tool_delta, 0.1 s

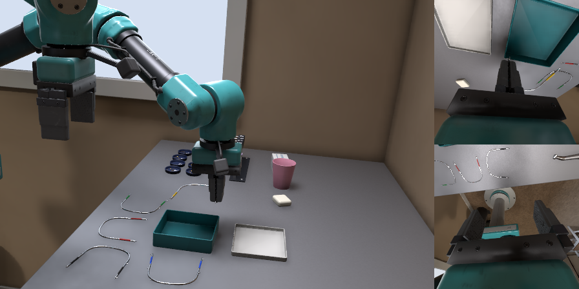R -218 183 649, 0 100 0, -8 0 -100, 94. L 23 359 810, 6 100 0, -99 6 12, 2. Camera 443, 2 30 95, 100 -6 0

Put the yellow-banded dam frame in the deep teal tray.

L541504500508499496498
